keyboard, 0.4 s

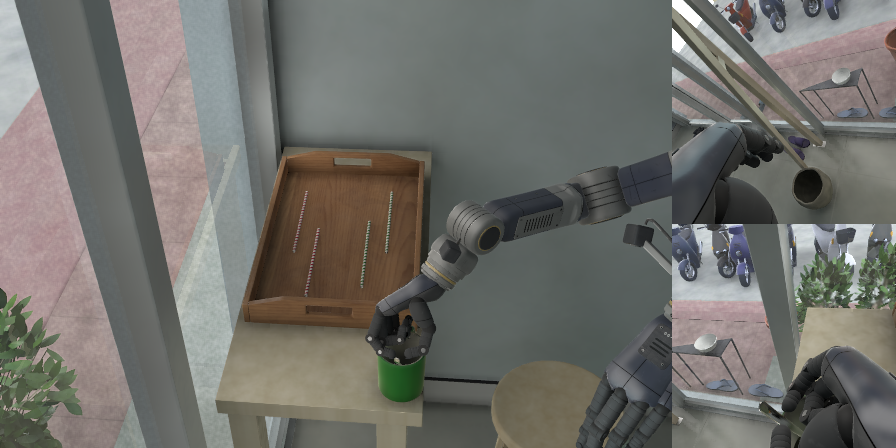R 65 987 862, -4 74 -67, -98 12 18, 5, tips 17 32 106, 18 60 108, 7 44 70, -10 41 62, -22 40 56. L 299 783 593, 0 100 0, 80 0 60, 96, tips 15 12 123, 21 -106 124, 4 -106 125, -13 -107 122, -28 -104 102. Camera 1088, -2 64 77, 100 3 0

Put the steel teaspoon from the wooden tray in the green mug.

R> d1 r3 w2 z8 thumb -1 -8 0 index -1 8 0 middle 0 0 2 ring 0 0 2 little 1 0 1
